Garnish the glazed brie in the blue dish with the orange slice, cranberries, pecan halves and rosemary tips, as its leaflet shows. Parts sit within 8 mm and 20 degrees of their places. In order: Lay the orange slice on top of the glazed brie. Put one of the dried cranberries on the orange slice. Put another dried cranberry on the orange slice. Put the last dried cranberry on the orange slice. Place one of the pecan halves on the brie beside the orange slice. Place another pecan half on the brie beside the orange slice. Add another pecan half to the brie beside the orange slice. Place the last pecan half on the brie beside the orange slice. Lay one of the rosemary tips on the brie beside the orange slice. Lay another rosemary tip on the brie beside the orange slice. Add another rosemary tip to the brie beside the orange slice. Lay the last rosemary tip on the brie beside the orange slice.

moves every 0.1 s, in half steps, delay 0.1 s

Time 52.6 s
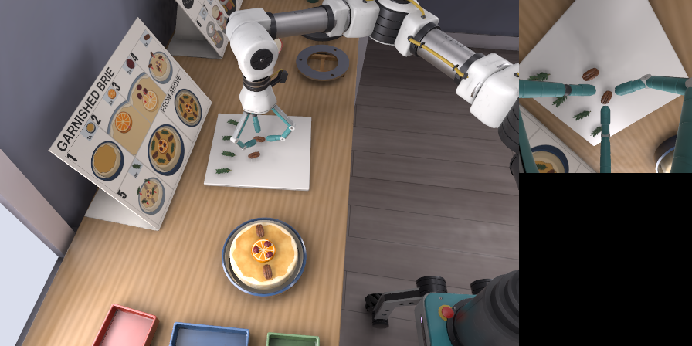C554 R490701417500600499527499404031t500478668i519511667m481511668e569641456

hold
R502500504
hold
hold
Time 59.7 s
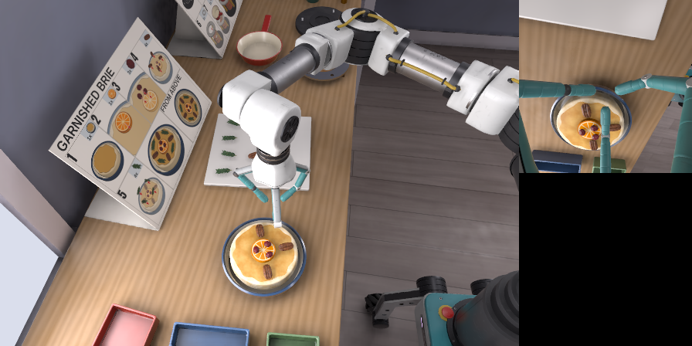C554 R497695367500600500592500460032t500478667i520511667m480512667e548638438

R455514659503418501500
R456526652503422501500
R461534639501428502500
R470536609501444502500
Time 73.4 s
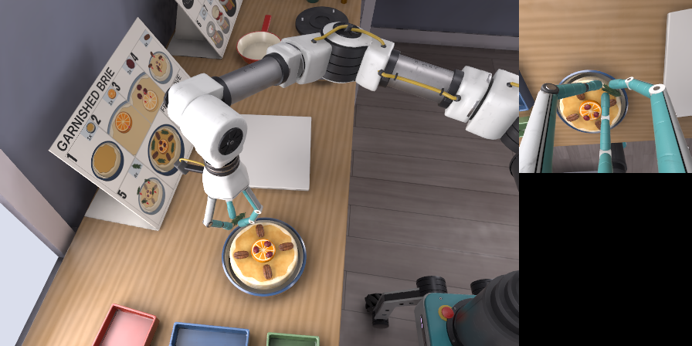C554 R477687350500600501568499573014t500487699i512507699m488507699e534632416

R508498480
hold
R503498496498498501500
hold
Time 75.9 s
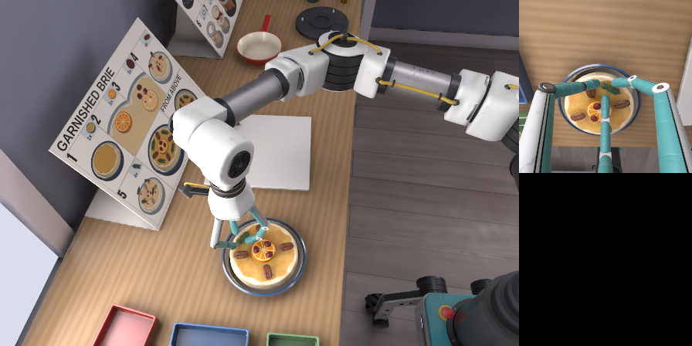C554 R478691345500600500563500578024t500483699i517509699m484510699e533635414

R486478583500468500500m499501500
R480490620500456500500
R476494642500446500500i501501500
R473496655500442500500
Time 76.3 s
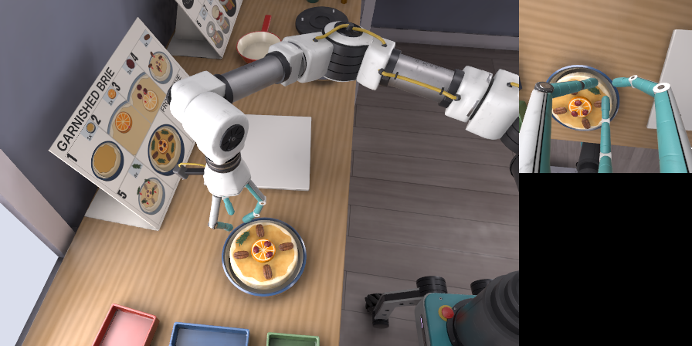C554 R476687357500600500550500586028t500479699i517510699m482511699e536633420

R473498659500438500500
R472506662500438500500
R473514659501438502500
R474526652501440502500
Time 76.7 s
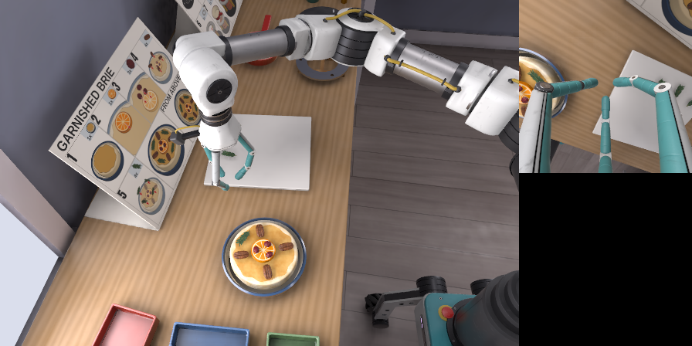C554 R471687383500600500518500598029t500479699i518511699m482511699e544634432

R477534640503446501500
R484536609503456501500
R489530575503470501500
R494516541501482502500
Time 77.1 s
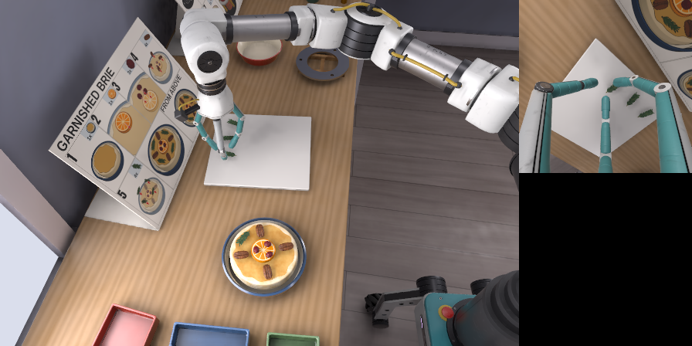C554 R467693407500600500487500599029t500479699i518511699m482511699e549636439

hold
hold
hold
hold
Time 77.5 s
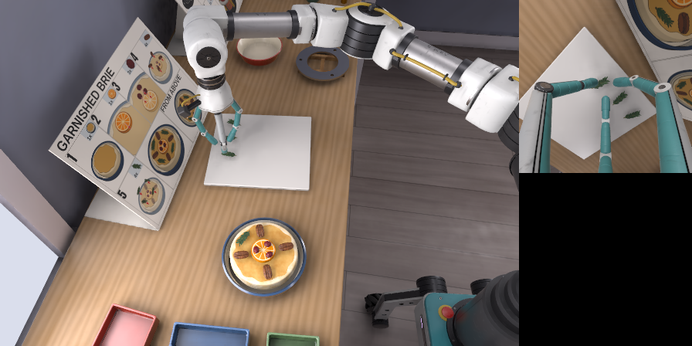C554 R466695413500600500479500598029t500479699i518511699m482511699e550637441

R503512496
R503524496
R501536497
R502538499
R502530499
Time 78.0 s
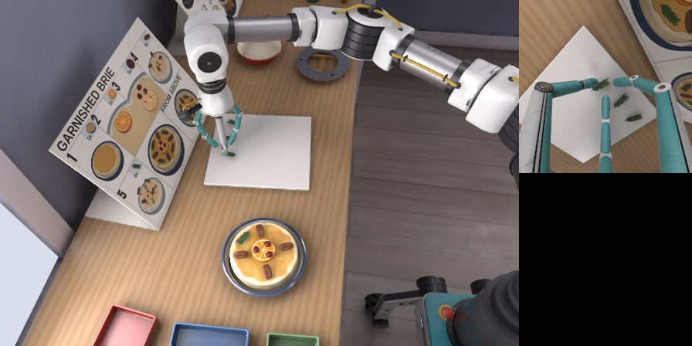C554 R466699412500600500479500598029t500479699i518511699m482511699e550639441

R504522498e496506497
R502512499
R501504497t500502500i498499500m501499500
Rt500504500i497498500m503498500
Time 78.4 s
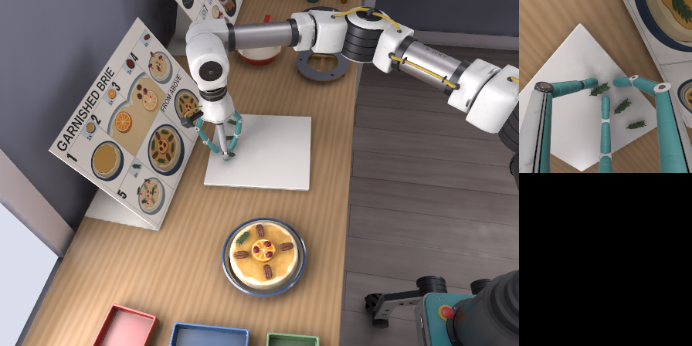C554 R466703412500600500479500598029t500479699i518511699m482511699e551640441

hold
Rt500504501i497498501m503498501
Rt500504501i497498501m503498501
Rt500504500i496498500m503498500
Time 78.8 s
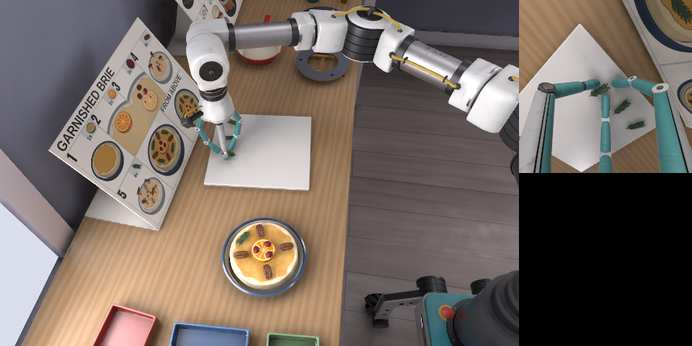C554 R466703412500600500479500598022t500483699i515509699m485509699e551640441

hold
Rt500506497i493496497m508495497
R504500498t500507498i491495497m509494497
R504488498i492495497
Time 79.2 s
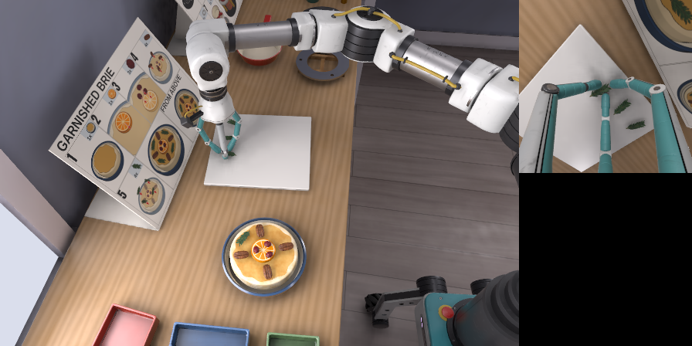C554 R466703412500600500479500598016t500487699i512507699m486508699e551640441

R503472496
R506446490500502500500t500505498i495497498m507496498
R511428478500504500500t500504499i496498499m505497499
R525420452500508500500m505497498
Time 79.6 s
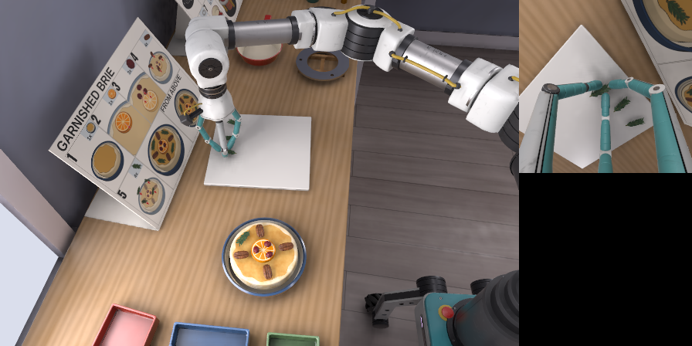C554 R466700412500600500479500598014t500487699i512507699m487508699e551639441

R541426421502512499500m506496498
R557446391502518499500
R566466370502520499500
R574484359499522498500
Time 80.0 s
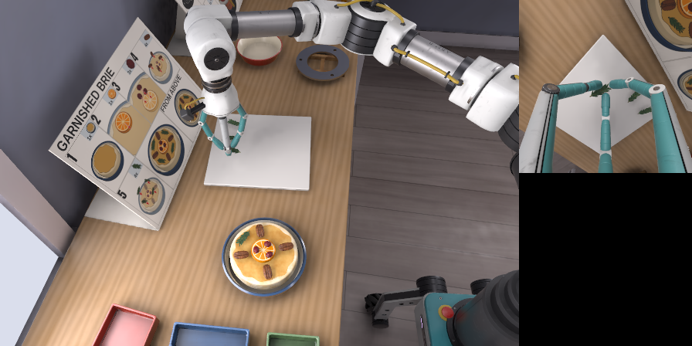C554 R471688402500600500486500599015t500487699i512507699m487508699e550634440

R574492355499524498500
R576496354499524498500
R576498354499524498500
R573498362499522498500e468498458
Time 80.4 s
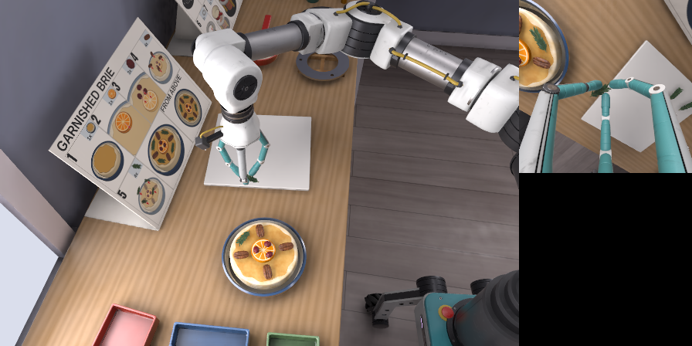C554 R483686378500600501499499600015t500487699i512507699m487508699e547634436

R568498373499522498500
R553498401500516500500
R538498429500512500500
R522498460
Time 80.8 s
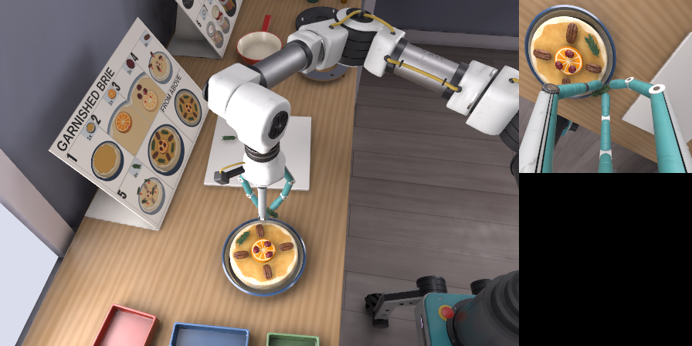C554 R494687357500600501511499599015t500487699i512507699m487508699e541633429

R511498481497504499500
hold
hold
hold
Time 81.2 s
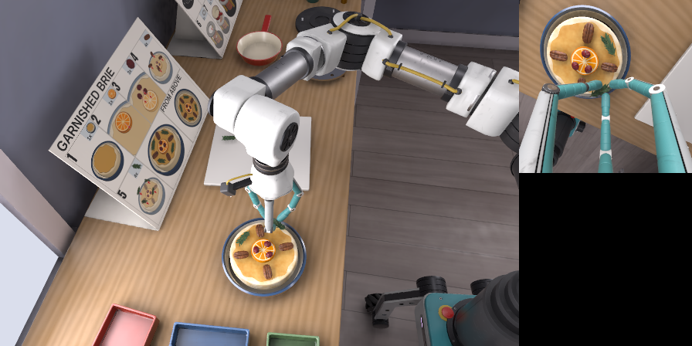C554 R497687352500600500514500599015t500487699i512507699m487508699e540633427

hold
R501512497500498500500
R503528496500496500500
R503538496
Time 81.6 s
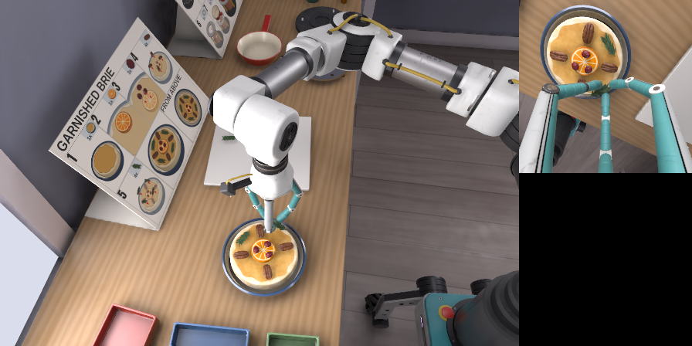C554 R497688352500600500513500599015t500487699i512507699m487508699e540634427

R503538496501496502500
R503528496
Rt500503499i496498499m504496499
R502508499t500501500i499499500m501499500
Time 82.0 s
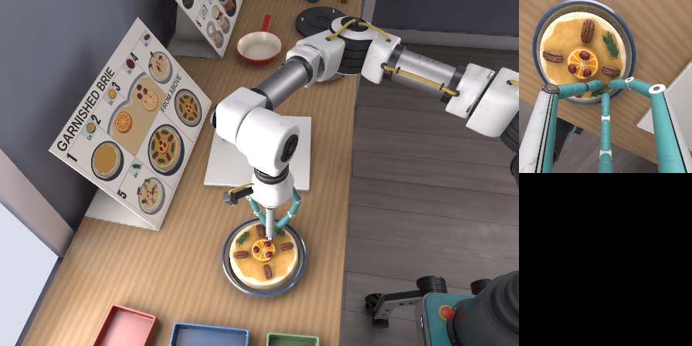C554 R497694352500600500511500599015t500487699i512507699m487508699e540637427

Rt500499500i501500500m500501500
Rt500499500i501501500m499501500
Rt500498500i502501500m498501500
Rt500497500i502502500m497502500
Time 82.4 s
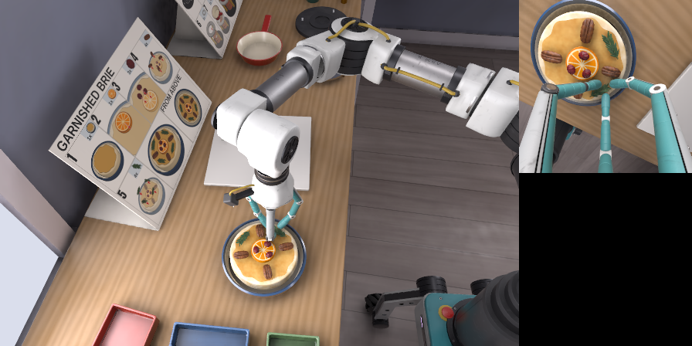C554 R497694352500600500511500599017t500486699i513507699m486508699e540637428

Rt500496500i504502500m496502500
Rt500496500i504502500m496502500
Ri503502500m497502500
Rt500498500
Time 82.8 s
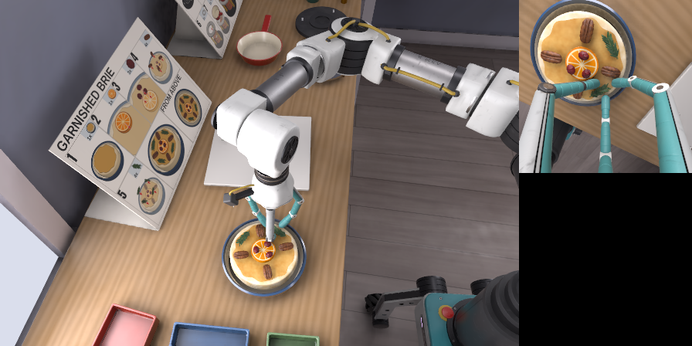C554 R497694352500600500511500599025t500482699i517509699m483510699e540637428

R501496497
R501486497t500498501m499500501
R502474499t500502499i497498499m502498499
R499460507t500507498i492495498m508495498
R495454521
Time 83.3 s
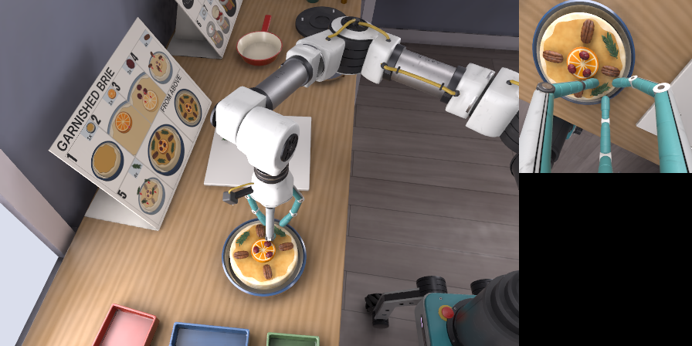C554 R497692352500600500511500599024t500482699i516509698m483510699e540637428

R482464554500498500500t500502499i497498499m503498499
R472478591500494500500t500495501i504503501m497502501
R461490627500492500500t500493502i508505502m493504502
R453494654500492500500t500494502i507504502
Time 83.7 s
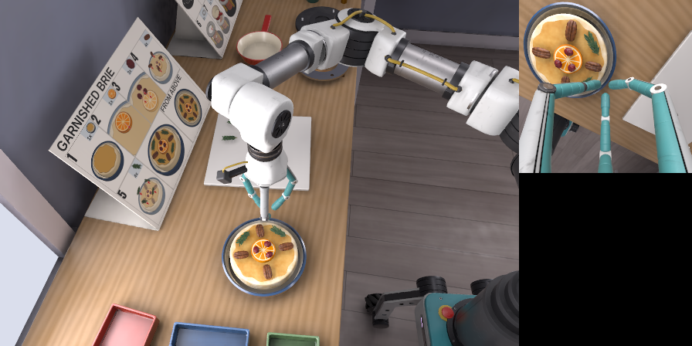C554 R493687362500600500510500600018t500483698i513508698m486508698e543634431

R448496668502492499500
R446496673502492499500e553498556
R446498673502492499500
R447498675501492502500
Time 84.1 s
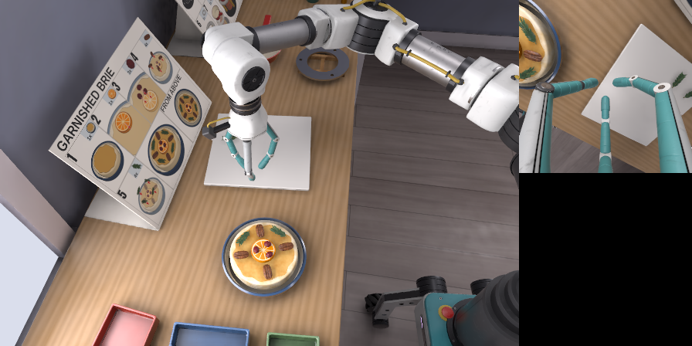C554 R484687390501600500505500600028t500479700i518510699m482510699e552635442

R447506675501492502500
R446514673501490502500
R449526665503490501500
R453534651503492501500
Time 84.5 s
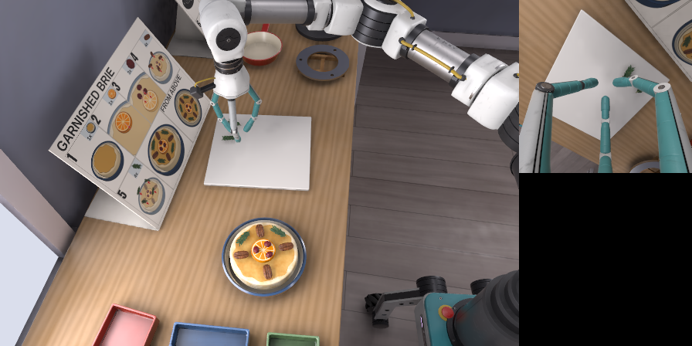C554 R475688419501600499500501600029t500479700i518510699m482510699e558635447

R466534618
R476530582504496503500
R489518544
hold
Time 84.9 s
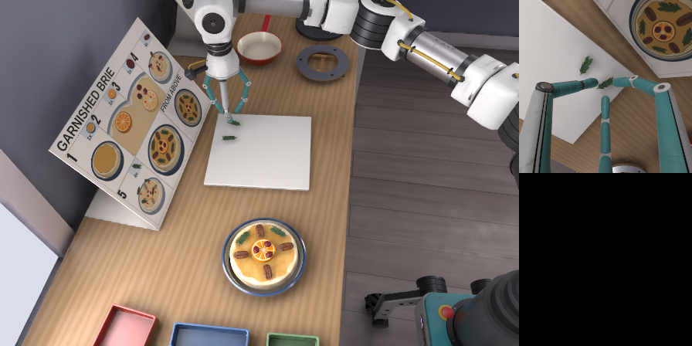C554 R469694438501600500497501600029t500479700i518510699m482510699e557636447

hold
hold
R503496496500500500500
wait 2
R501510497
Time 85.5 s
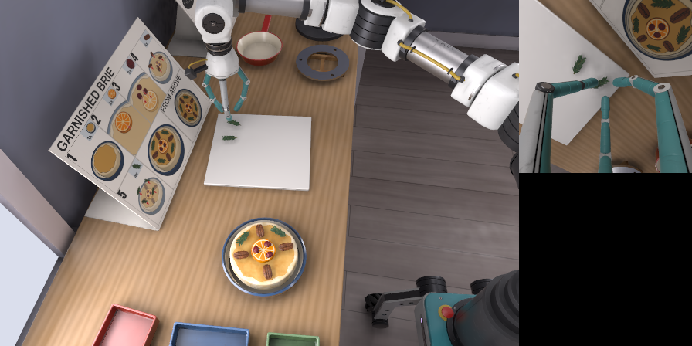C554 R469695440500600500496500600029t500479700i518510699m482510699e557637447

R501522497
R501536497
R503538496
R503530496
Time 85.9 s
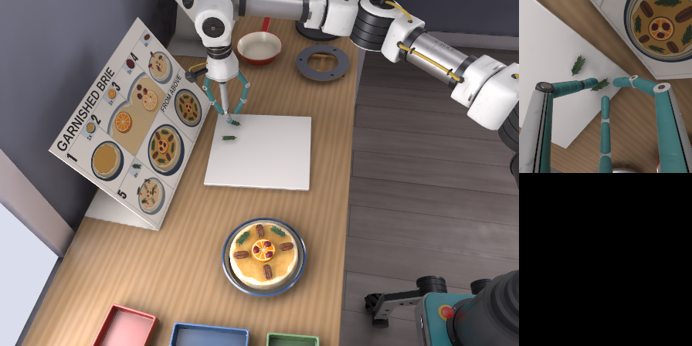C554 R469698440500600500496500600029t500479700i518510699m482510699e557638447

R503520496
R502512499
Rt500503500i498499500m502499500
Rt500505500i496498500m504498500
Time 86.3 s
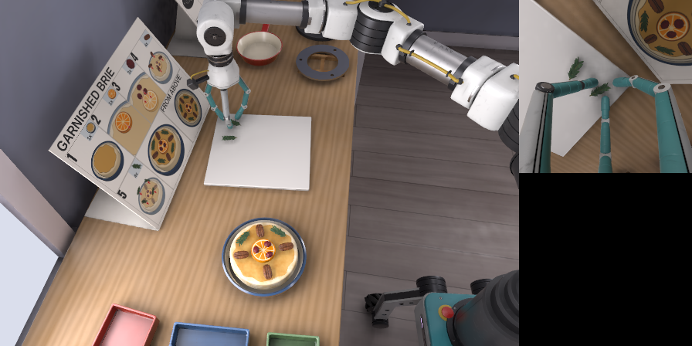C554 R469703440500600500496500600029t500479700i518510699m482510699e558640448

Rt500505500
Rt500505500i496498500m504498500
Rt500504500i496498500m504498500
Rt500503499i496498499m504498499
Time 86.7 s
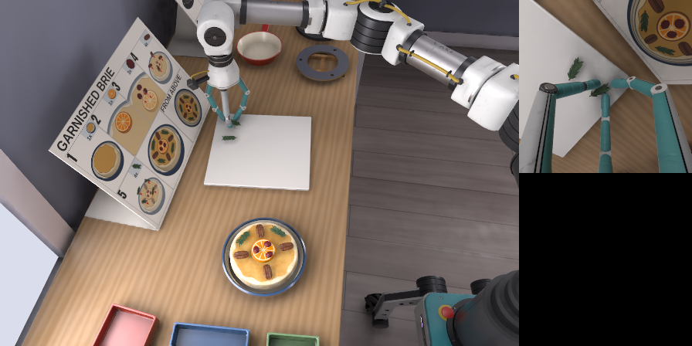C554 R469703440500600500496500600019t500484700i514508699m486508699e558640448

Rt500507498i492495497m508495497
Ri493496497
R503498496t500507498m508495497
R503486496
R503470496
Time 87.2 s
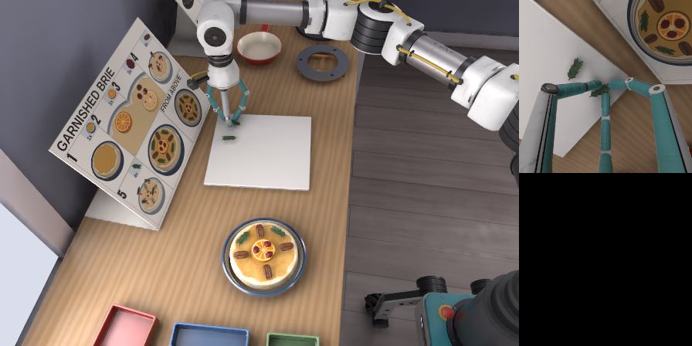C554 R469703440500600500496500600014t500487699i511507699m488508699e558640448

R504446491500504500500t500505499m506495498
R511428477500510500500t500504499i496497499m505496499
R520420447500524500500
R530424413500540500500m505496498
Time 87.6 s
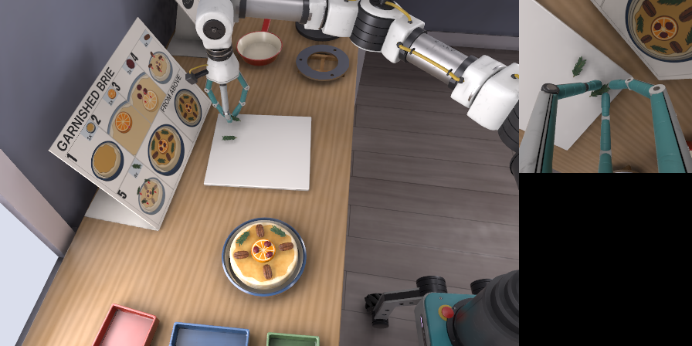C554 R469697439500600500498500600014t500487699i511507699m488507699e558638448

R540444381500554500500e499484498
R549466358500566500500e496492497
R554484345500572500500
R556492341499576498500i495497498m506496497
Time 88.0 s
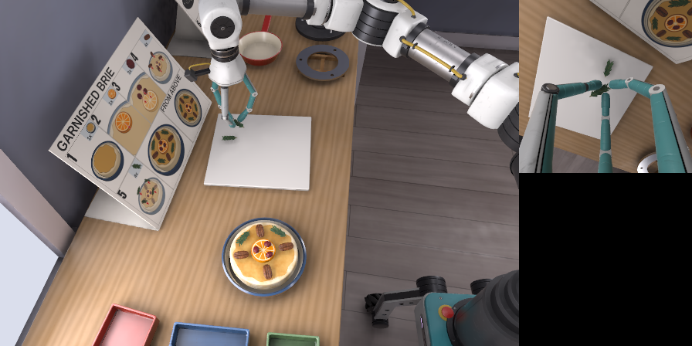C554 R475687422500600500525500597015t500487699i512507699m488507699e558634448

R557496339499576498500t500505498i494497498m507495497
R557498339499576498500t500506498i493496497m508495497
R557498339499576498500
R557498339497576499500
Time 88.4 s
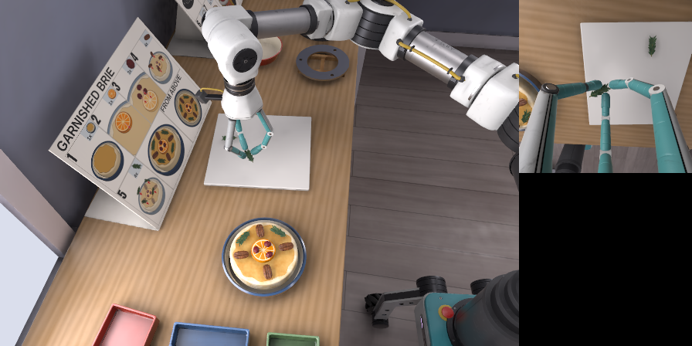C554 R483686395500600501563500578014t500487699i511507699m488507699e555635445

R558498340497576499500e453496448
R557498339498576501500
R555498340500578500500
R556498341499576498500
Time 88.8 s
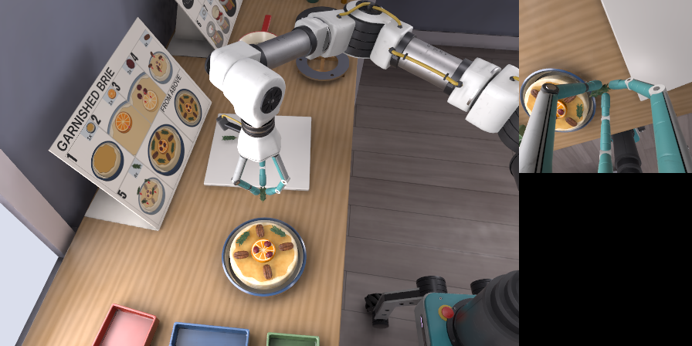C554 R492686369500600500590500544014t500487699i511507699m488507699e547634436

R553498348499574498500
R548498361499566498500
R539498391500552500500
R528498423500536500500
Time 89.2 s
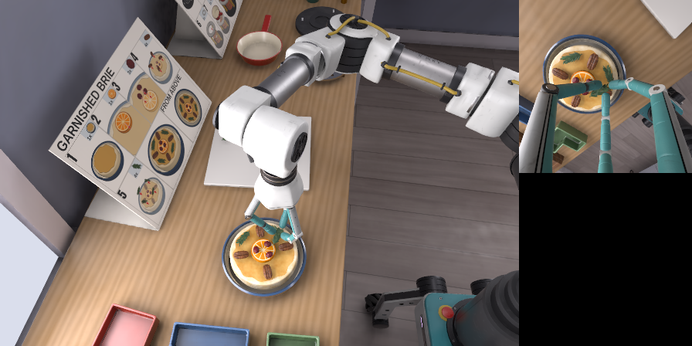C554 R501686344500600501600500503014t500487699i511507699m488507699e537632422

R517498458498522501500t500504499i496498499m505496499
hold
hold
hold
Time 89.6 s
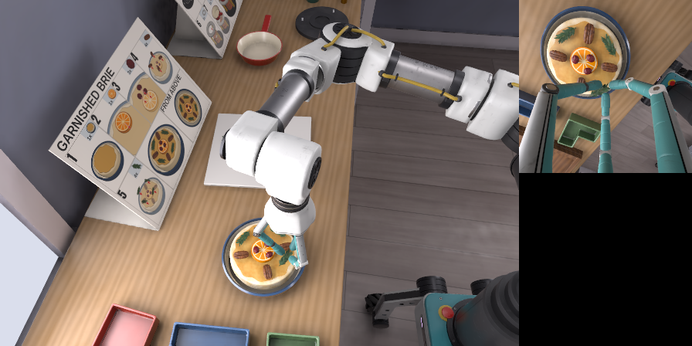C554 R504686334500600500599500487015t500487699i511507699m488507699e534632415

hold
R502512499
R503528501500502500500
R501538502
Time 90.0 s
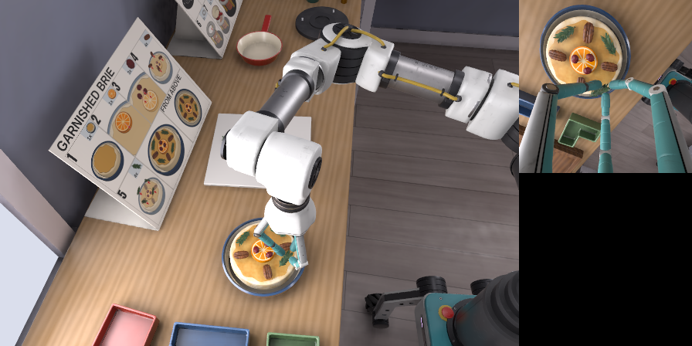C554 R504688334500600500599500487015t500486699i511507699m488507699e534632416

R501538502
R503530501500502500500
R502518499t500503499i497498499m504496498
R502508499t500501500i499499500m501499500
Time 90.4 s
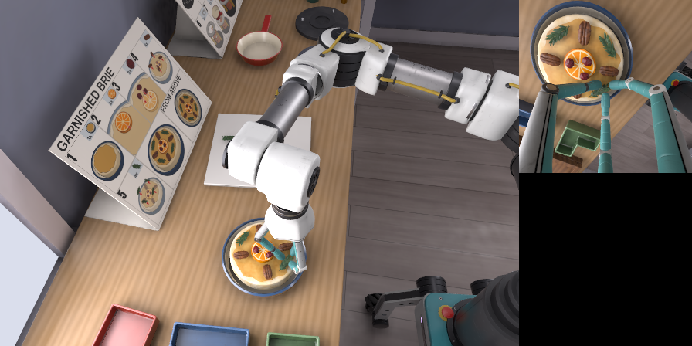C554 R504694334500600500599500485015t500486699i511507699m488507699e534635417

Rt500499500i501500500m499500500
Rt500499500i501501500m499501500
Rt500498500i502501500m498501500
Rt500498500i502502500m498502500
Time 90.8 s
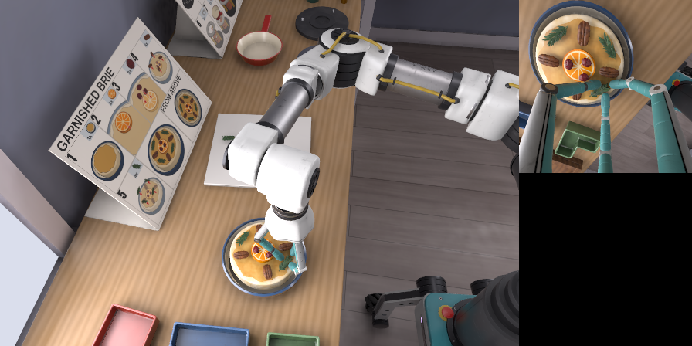C554 R504694335500600500599500485017t500485699i513508699m487508699e534636417

Rt500497500i502502500m497502500
Rt500497500m497502500
Rm497502500
Rt500498500i501500500
R501496497
R501486497m500500501
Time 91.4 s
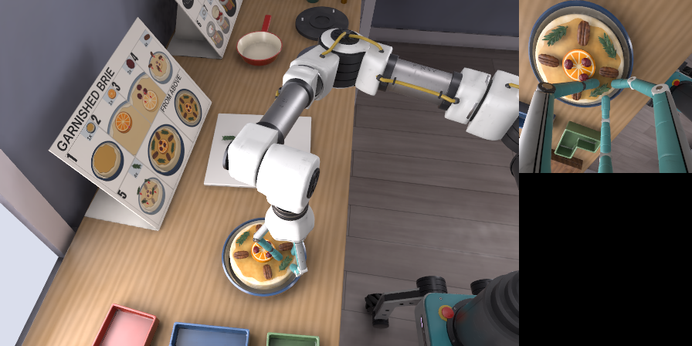C554 R504694335500600500599500485025t500481699i515509699m483510699e534636417

R502474499
R498460505t500501500i501500500m501499500
R494454519t500499500i503501500m499500499
R480464548500498500500
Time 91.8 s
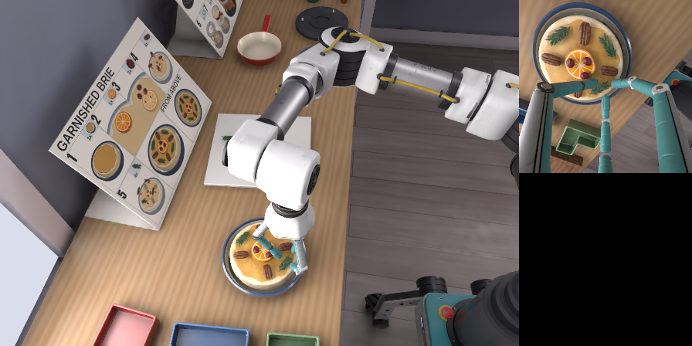C554 R504691335500600500599500485025t500481699i515509699m483511700e534635417

R466478580500496500500m499500500
R454490613500494500500
R445496635500494500500e548502577
R438498648503494501500
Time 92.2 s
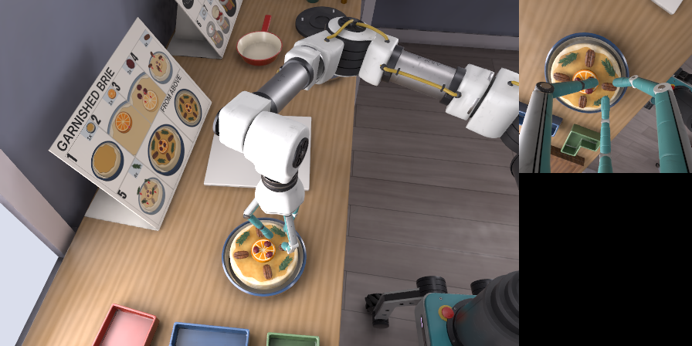C554 R499687346500600499599500487029t500479699i518510699m482510699e538633424

R437498653503494501500
R435496654503494501500
R437496653501494502500
R437496653501494502500
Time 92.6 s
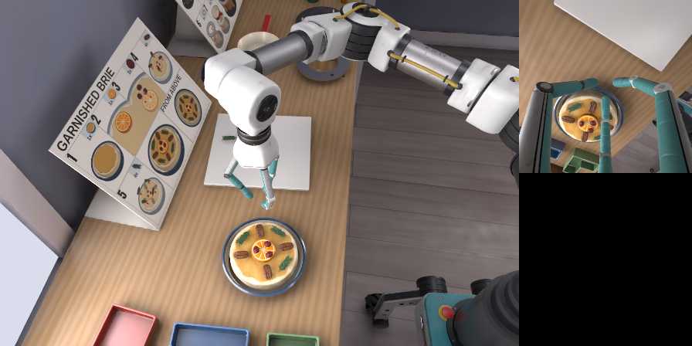C554 R488687371500600500600500490029t500479699i518510699m482510699e547634436

R437498653501494502500
R437506653501494502500
R436516652501492502500
R439528645
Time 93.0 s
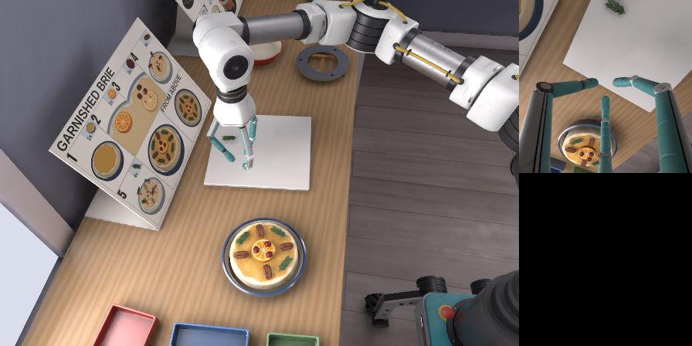C554 R477687397500600499600500494029t500479699i518510699m482510699e552634442

R446536633503494501500
R459536604503496501500
R472528573
R484516539
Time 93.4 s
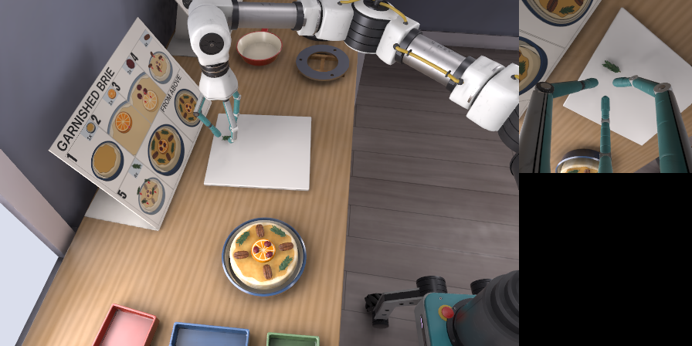C554 R468693420501600499600499497029t500479699i518510699m482510699e553636443

hold
hold
hold
hold
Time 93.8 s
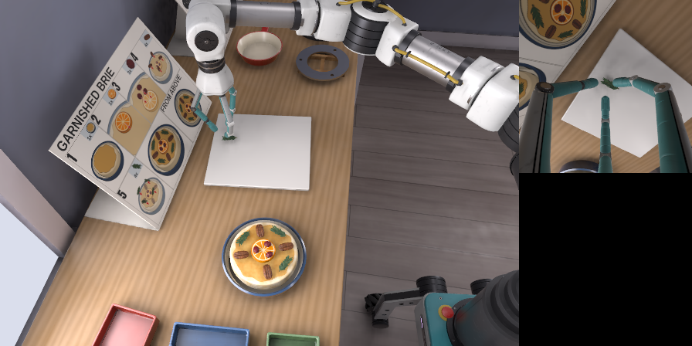C554 R466695425500600500600500498029t500479699i518510699m482510699e553636443

R503510496
R503522496
R503534496
R501538497
R502530499
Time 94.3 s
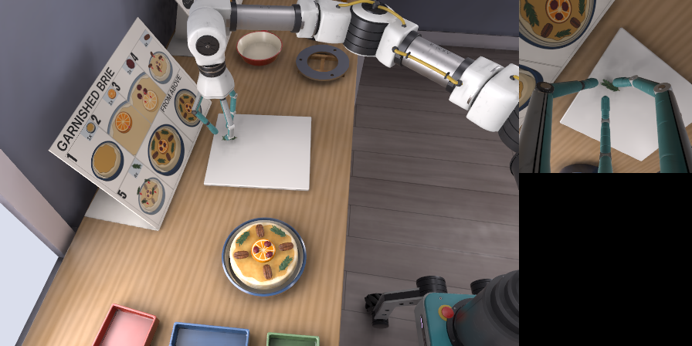C554 R466698425500600500600500498029t500479699i518510699m482510699e553638443

R502522499
R504512498
Rt500502500i498499500m502499500
Rt500504500i497498500m504498500
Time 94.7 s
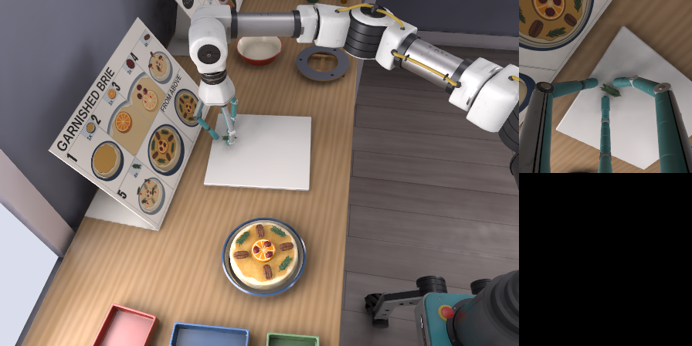C554 R466703425500600500600500498028t500479699i518510699m482510699e553640444

Rt500504500i497498500
Rt500504500i497498500m504498500
Rt500504500i497498500m504498500
Ri497498500
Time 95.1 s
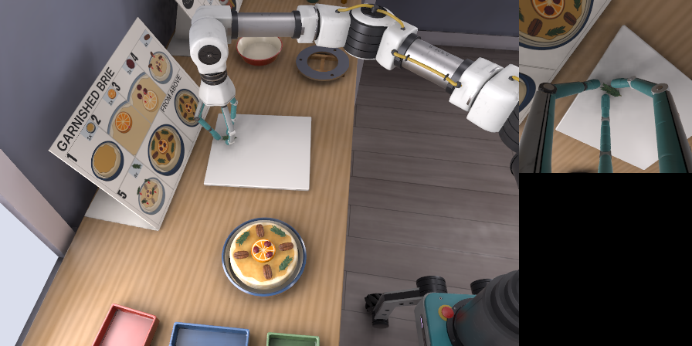C554 R466703425500600500600500498020t500484699i515508699m486508699e553640444

Rt500501500i499500500m501499500
Rt500504498i494497498m506496498
R502498499t500505498i492496497m508495497
R502486499t500506498i492495497m509495497
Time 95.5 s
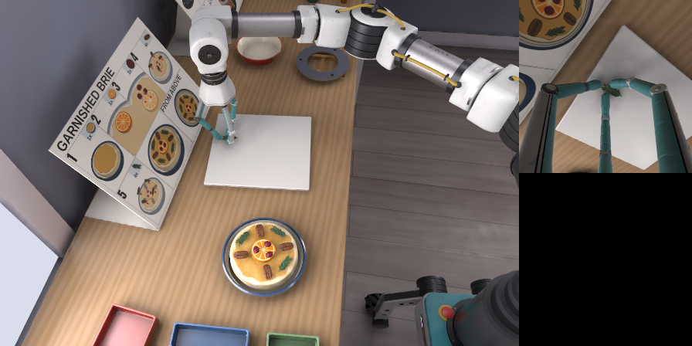C554 R466703425500600500600500498016t500486699i513507699m487507699e553640444

R503470496500498500500m508497498
R504446489501492502500
R507428474501482502500t500504499i492497498
R513422442500460500500e488464486
